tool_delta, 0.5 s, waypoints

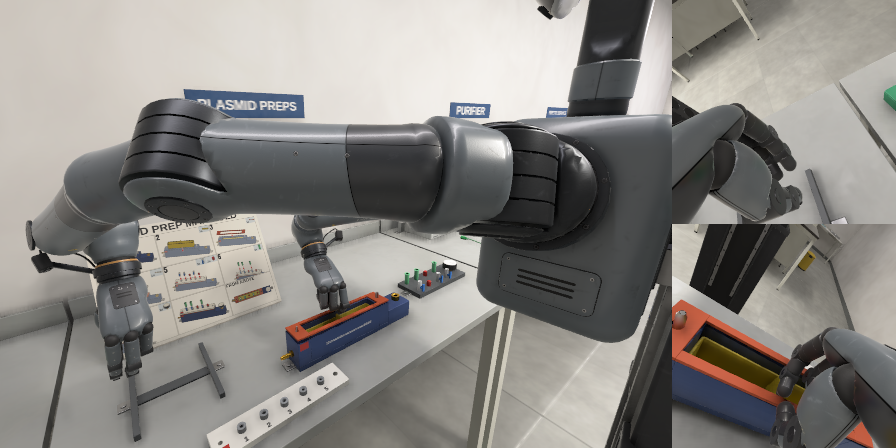R -14 419 631, 3 100 -5, 43 -6 -90, 0, tips 17 35 107, 25 54 109, 6 45 65, -13 42 57. L -364 359 405, -21 98 5, -68 -19 71, 15, tips 17 -31 124, 25 -63 125, 6 -63 124, -13 -40 66. Base. Camera 491, -1 30 95, 100 2 0

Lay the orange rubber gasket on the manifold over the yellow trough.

R500500503501501500501t502503499i500495497m500499501r500500500 L500500500500500500501t500500500i500500500m500500500r500500500 B500500500
